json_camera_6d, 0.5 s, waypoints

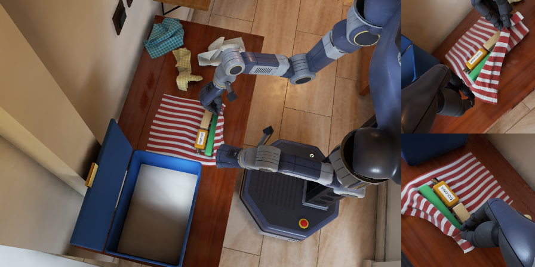R 58 -85 1290, 31 47 83, -94 26 21, 0, tips 14 42 125, 22 52 126, 2 49 125, -12 47 121, -27 49 110. L 92 91 1230, -2 37 93, 91 40 -14, 0, tips 14 -42 124, 18 -51 125, 6 -44 71, -10 -41 63, -21 -40 57. Base. Camera 1233, 2 -37 -93
{"right": {"position": [0.058, -0.085, 1.290], "rotation": [0.116, 0.846, -0.521, -0.943, 0.259, 0.210], "gripper": 0.000, "thumb": [0.014, 0.042, 0.125], "index": [0.022, 0.052, 0.126], "middle": [0.002, 0.049, 0.125], "ring": [-0.012, 0.047, 0.121], "little": [-0.027, 0.049, 0.110]}, "left": {"position": [0.092, 0.091, 1.230], "rotation": [0.421, -0.839, 0.345, 0.907, 0.398, -0.138], "gripper": 0.000, "thumb": [0.014, -0.042, 0.124], "index": [0.018, -0.051, 0.125], "middle": [0.006, -0.044, 0.071], "ring": [-0.010, -0.041, 0.063], "little": [-0.021, -0.040, 0.057]}, "base": [0.000, 0.000, 0.000]}

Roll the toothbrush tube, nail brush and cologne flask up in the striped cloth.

{"right": {"position": [0.093, -0.073, 1.291], "rotation": [0.116, 0.846, -0.521, -0.981, 0.180, 0.073], "gripper": 0.000, "thumb": [0.019, 0.075, 0.108], "index": [0.019, 0.031, 0.116], "middle": [0.005, 0.040, 0.120], "ring": [-0.012, 0.047, 0.121], "little": [-0.027, 0.049, 0.110]}, "left": {"position": [0.092, 0.091, 1.230], "rotation": [0.421, -0.840, 0.344, 0.907, 0.397, -0.140], "gripper": 0.000, "thumb": [0.015, -0.045, 0.122], "index": [0.019, -0.049, 0.124], "middle": [0.006, -0.045, 0.066], "ring": [-0.010, -0.041, 0.059], "little": [-0.021, -0.041, 0.053]}, "base": [0.000, 0.000, 0.000]}
